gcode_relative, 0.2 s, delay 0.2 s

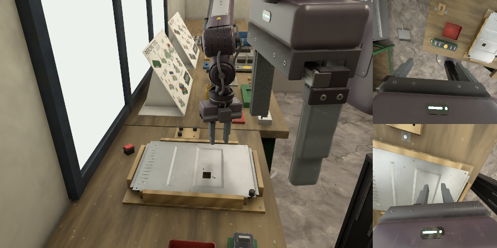R 349 -162 939, 0 0 -100, -99 -15 0, 31. L 389 324 1249, 0 0 -100, 0 -100 0, 110. Base. Camera 494 559 1391, -6 -87 -48, -100 7 -1

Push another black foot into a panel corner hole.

T1 G91 G1 X11.8 Y-42.9 Z-0.5
